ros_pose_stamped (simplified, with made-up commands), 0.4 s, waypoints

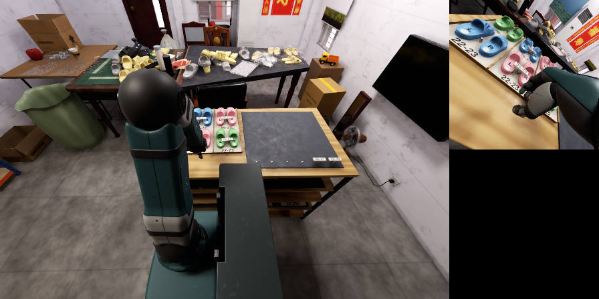R 62 -434 84, 0 -1 -100, -3 -100 1, 29, tips 15 25 125, 21 69 126, 4 69 125. Base. Head -90 50. Camera -60 96 746, 0 -64 -77, -100 0 0
pose: {position: {x: 0.0617, y: -0.4337, z: 0.0836}, orientation: {x: 1.000, y: -0.014, z: -0.001, w: 0.003}}
gripper: {position: 0.0289}
thumb: {thumb_x: 0.0148, thumb_y: 0.0252, thumb_z: 0.1247}
index: {index_x: 0.0208, index_y: 0.0692, index_z: 0.1257}
middle: {middle_x: 0.0039, middle_y: 0.0690, middle_z: 0.1254}
base: {forward: 0.0000, left: 0.0000, turn_left: 0.000}
head: {pan: -1.570, tilt: 0.872}

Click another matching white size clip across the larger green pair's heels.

pose: {position: {x: 0.0607, y: -0.4228, z: 0.0738}, orientation: {x: 1.000, y: -0.013, z: 0.000, w: 0.000}}
gripper: {position: 0.0287}
thumb: {thumb_x: 0.0147, thumb_y: 0.0254, thumb_z: 0.1246}
index: {index_x: 0.0212, index_y: 0.0691, index_z: 0.1257}
middle: {middle_x: 0.0038, middle_y: 0.0697, middle_z: 0.1254}
base: {forward: -0.0001, left: 0.0000, turn_left: 0.000}
